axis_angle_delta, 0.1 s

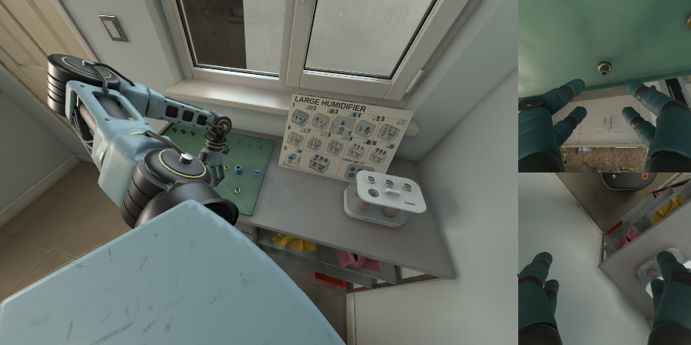R 431 -197 334, 0 0 -100, 0 100 0, 112, tips 19 -66 131, 19 66 131, -19 66 131, -19 -66 131. L 157 480 74, -50 -18 -85, 35 -94 0, 43, tips 19 30 131, 19 -30 131, -19 -30 131, -19 30 131. Base. Head 54 52. Camera 97 62 605, 36 50 -79, 81 -59 0

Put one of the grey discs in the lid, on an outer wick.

right rotation: 1.00 0.03 0.03 0.1; index: 0.0 0.0 0.0; middle: 0.0 0.0 0.0
left position: -1.6 -0.6 -1.7; gripper: 3.3; thumb: 0.0 -0.5 0.0; index: 0.0 0.5 0.0; middle: 0.0 0.5 0.0; ring: 0.0 -0.5 0.0
base: 0.0 0.0 0.0
